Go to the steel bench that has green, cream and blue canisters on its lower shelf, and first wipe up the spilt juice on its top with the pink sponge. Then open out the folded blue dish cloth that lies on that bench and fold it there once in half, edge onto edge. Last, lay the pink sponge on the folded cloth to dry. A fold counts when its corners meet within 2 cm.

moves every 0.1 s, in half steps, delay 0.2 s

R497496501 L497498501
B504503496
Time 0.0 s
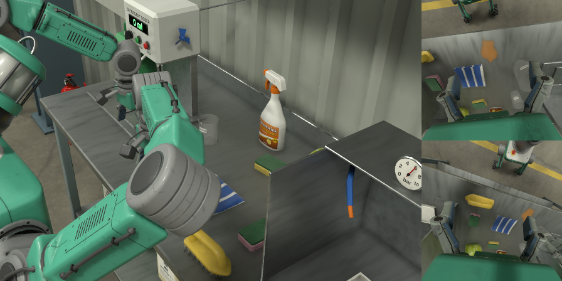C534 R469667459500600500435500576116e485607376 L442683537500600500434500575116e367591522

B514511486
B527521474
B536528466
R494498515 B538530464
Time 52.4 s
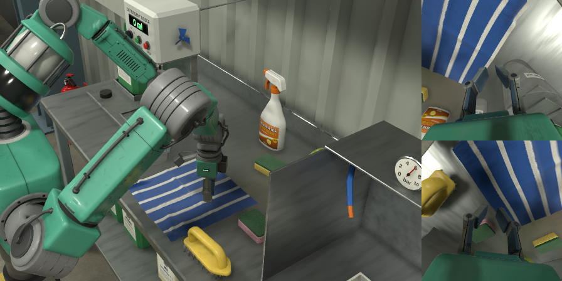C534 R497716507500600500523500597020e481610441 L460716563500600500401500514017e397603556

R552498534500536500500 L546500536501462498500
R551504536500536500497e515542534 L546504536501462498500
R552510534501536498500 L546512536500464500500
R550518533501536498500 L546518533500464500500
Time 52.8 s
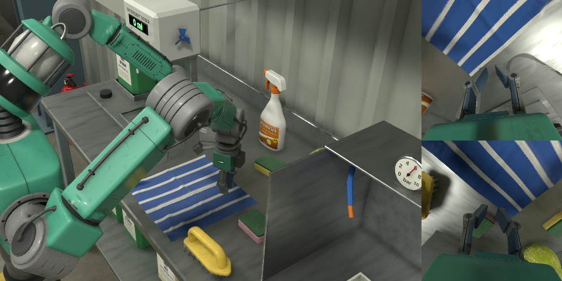C534 R509716515500600500549501587020e482615448 L471716572500600500401500486017e403609556

R546524533501538498500 L542524531501464498500
R542530531501536498500 L540528530501464498500
R540530527501534498500 L537530528501464498500
R533528523500530500500 L533528523501470498500
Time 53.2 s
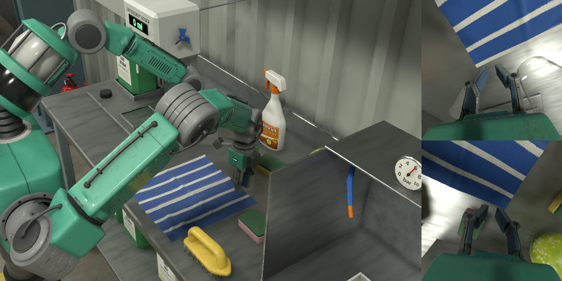C534 R520721523500600500571500570017e484624456 L481721579500600500409500460017e411619557

R518516513501518498500 L516516512501482498500
R505504503501506498500 L503502502
L497494498
R497494498
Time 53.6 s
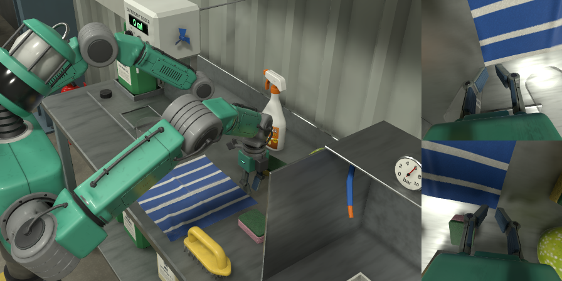C534 R527727527500600500582500557017e485634462 L487727583500600500418500443017e417629558

hold
hold
R498510496 L499512497
R498524496 L502526497
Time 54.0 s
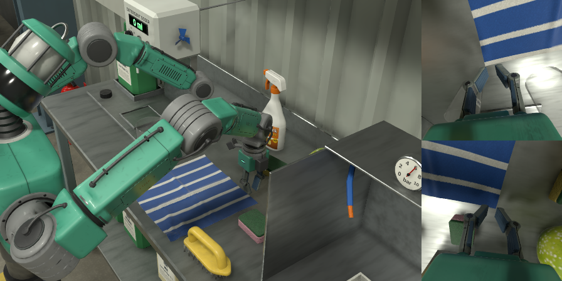C534 R527727527500600500582500557017e485634462 L487727583500600500417500444017e417629558

R499534495 L504534498
R499534497e511532504 L504532498
R498528496 L500528496
R498522496 L499522497500500500500e510530510
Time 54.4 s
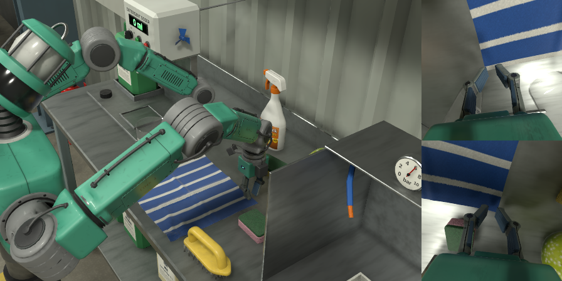C534 R527733526500600500582500557017e486636463 L488733583500600500417500444017e419632558

R498518496 L498518499e507528511
R497514498 L497514501e507524508
R496508500 L497506498e504516505
L497506498
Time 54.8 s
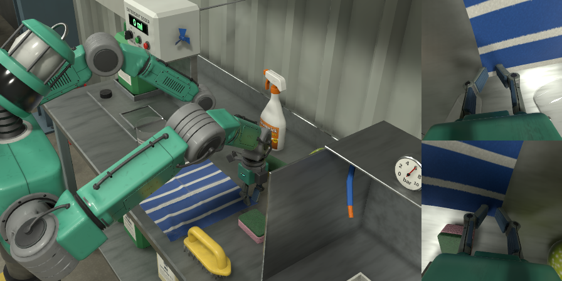C534 R527737526500600500582500557016e487640463 L489737582500600500417500444017e420636559

hold
R498508499499500502492 L498506499499500502491
R498508499499500502492 L498506499499500502491
R497508498500500500492 L497506498500500500491
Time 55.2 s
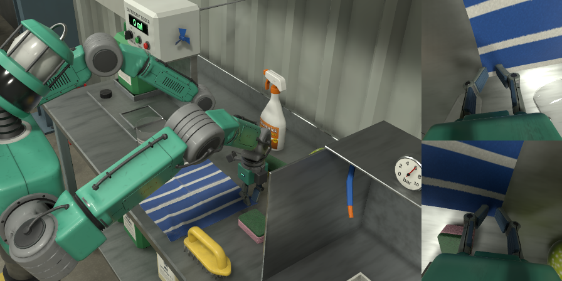C534 R527737526501600500582500557016e487640463 L489738582501600500417500444017e420637559

R497506498500500500493
L497506498500500500495
hold
hold
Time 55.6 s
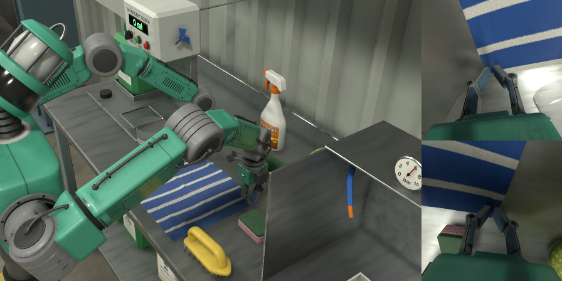C534 R527737526501600500582499557004e487640463 L489738582501600500417501444004e420637559

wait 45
R489490491 L488490493
R478470485 L478470485
R469448478 L469448478
R460434473 L460432473
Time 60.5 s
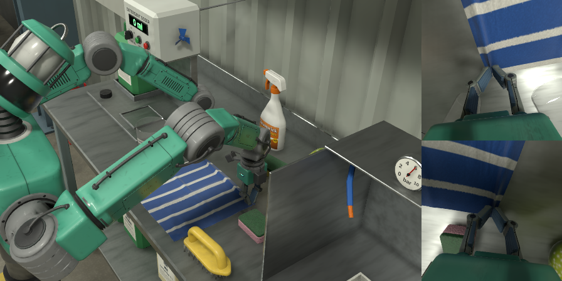C534 R525736525500600500582500557003e487639463 L487736581500600500417500444003e420635559

R457432471 L455430470
R455434470e483442469 L455434470
R454438467e482446467 L453438469
R453440466e480448467 L452440468
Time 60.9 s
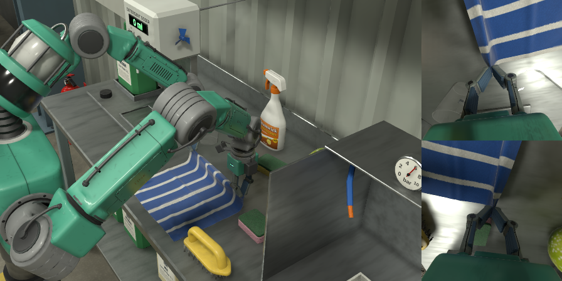C534 R518724520501600500582499557003e483625458 L479723576501600500417501444003e414621554

R449442464e474450469 L448442466
R448444463e472452468 L448446463
R442460460e472456468 L442460460
R439478458e474462473 L439476458
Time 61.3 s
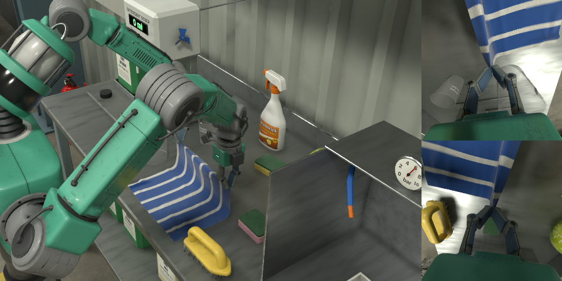C534 R507711512500600500582499557003e477611449 L469711569501600500417501444003e404607549

R441506459e479476484 L439506458
R444530461e486488496 L442530460
R449548464e491498508 L447548465
R453552466e494504515 L452554468
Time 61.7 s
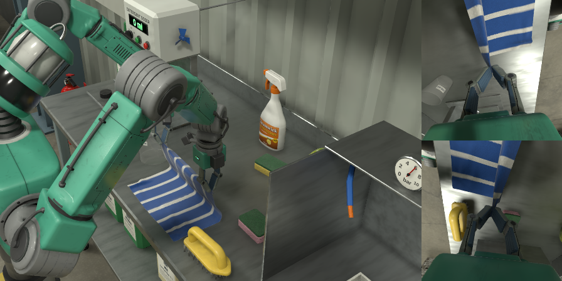C534 R495709504500600500582499557003e470602443 L456709560501600501417501444003e395598542

R452554468e495508520 L452554468
R455550470e495508525 L455550470
R462542474e495508525 L462542474
R472530481e498508520 L472532481
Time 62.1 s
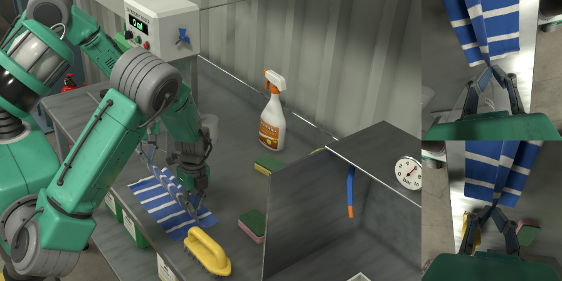C534 R485721497500600500582500557003e467601445 L446721553500600500417500444003e396598540

R484514491 L483514490
R493502496
L498498499
hold
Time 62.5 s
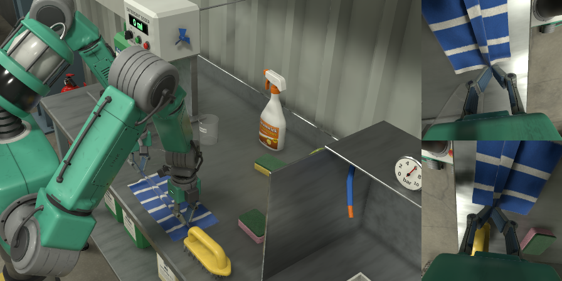C534 R480727494500600500582500557003e466602449 L441727550500600500417500444003e398600539

hold
R490510494 L491510492
R480524486 L481524485
R476530482 L478530483
R476528482 L478530483
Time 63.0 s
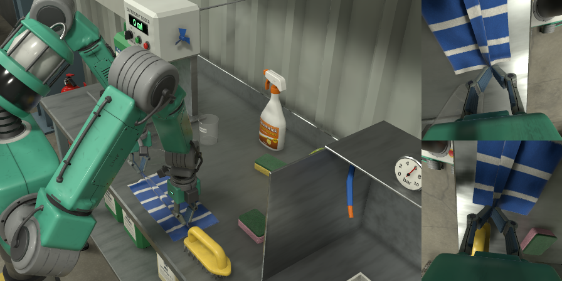C534 R479728493500600500582500557003e465602450 L441728549500600500417500444003e398600538

R479526484 L482526483
R480522486500500500512 L483522486500500500513
R488510493 L489512491
R495500497
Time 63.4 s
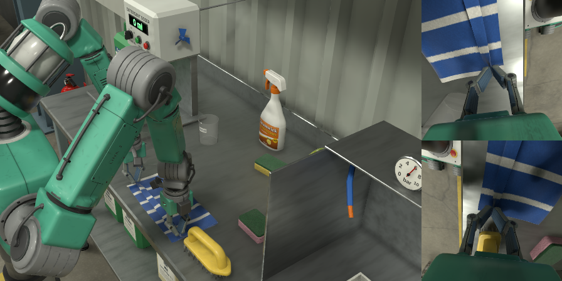C534 R475735489500600500582500557003e464604455 L437735546500600500417500444003e402603537

hold
hold
hold
R498496499 L498494499
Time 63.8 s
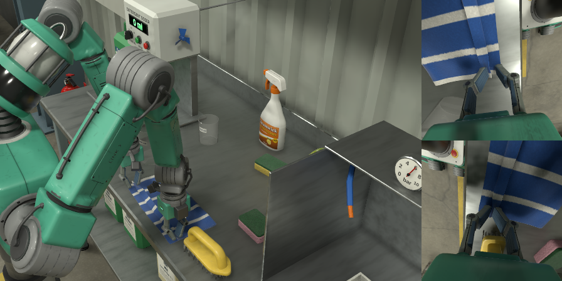C534 R473736489500600500582500557014e463604456 L435737544500600500417500444016e403604537

R498484499 L498484499
R498472499 L498472499
R502472501 L502472501
R502482504 L502482504
